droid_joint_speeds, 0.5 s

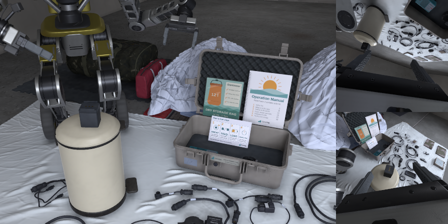R joints 33 33 -23 111 -95 79 -60, 439 -70 595, 13 82 -56, 94 8 34, 110. L joints -43 13 74 127 96 -93 127, 183 422 520, 65 -37 -66, 41 91 -10, 110. Torso joints 13. Camera 1439 43 902, -85 22 -47, 26 97 -1

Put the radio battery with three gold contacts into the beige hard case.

[-0.09, 0.24, 0.23, 0.09, 0.26, 0.09, -0.06, 0.00, 0.23, 0.29, -0.40, 0.02, -0.33, 0.20, -0.05, 0.00, 0.000]
